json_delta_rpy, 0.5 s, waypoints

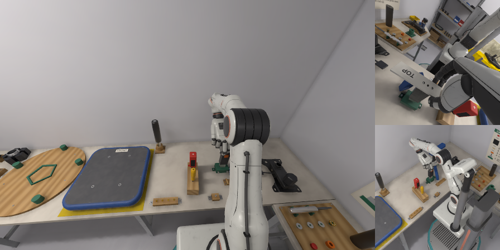R 532 -100 974, -3 -4 -100, -100 -1 3, 41, tips 22 33 177, 34 96 179, 8 95 178, -14 61 79, -31 59 72. Base. Camera 28 150 1566, 78 -5 -62, -7 -100 0

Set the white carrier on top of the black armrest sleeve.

{"arm": {"position": {"x": 0.1, "y": -0.4, "z": 10.3}, "rotation": {"roll": 0.0, "pitch": 0.1, "yaw": 0.0}, "grip": 0.45, "thumb": {"thumb_x": -0.1, "thumb_y": -10.7, "thumb_z": -0.1}, "index": {"index_x": 0.0, "index_y": 12.7, "index_z": 0.0}, "middle": {"middle_x": 0.0, "middle_y": 13.8, "middle_z": 0.0}, "ring": {"ring_x": 0.0, "ring_y": -5.0, "ring_z": 5.0}, "little": {"little_x": 1.0, "little_y": -3.0, "little_z": 7.0}}, "base": {"forward": -0.2, "left": 0.1, "turn_left": 0.0}}
